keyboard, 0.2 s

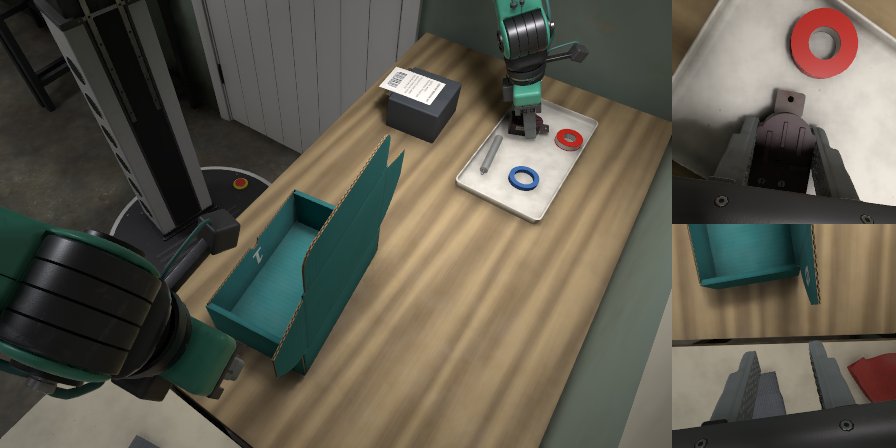R -126 466 182, 13 97 23, 89 -1 -46, 41. L 396 702 769, 33 94 -8, -23 0 -97, 41. Base. Camera 1502, -1 81 59, 100 1 0

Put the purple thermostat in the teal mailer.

L> d1 r30 x7
